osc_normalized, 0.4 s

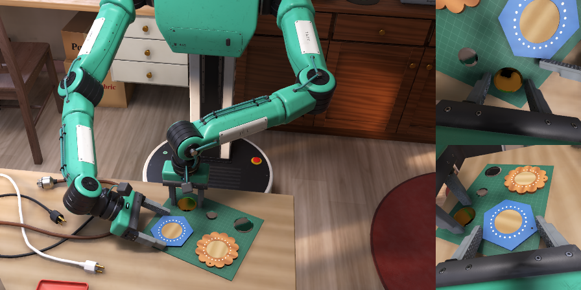R 771 -26 19, -8 84 -53, 100 9 -1, 91. L 675 19 17, -1 0 -100, 1 -100 0, 58. Camera 1494 163 919, -76 -6 -65, -10 99 2

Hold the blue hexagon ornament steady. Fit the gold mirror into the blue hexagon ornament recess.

[0.000, 0.000, 0.000, 0.000, 0.000, 0.000, -0.55, 0.002, 0.002, -0.032, 0.000, 0.000, 0.000, 0.18]
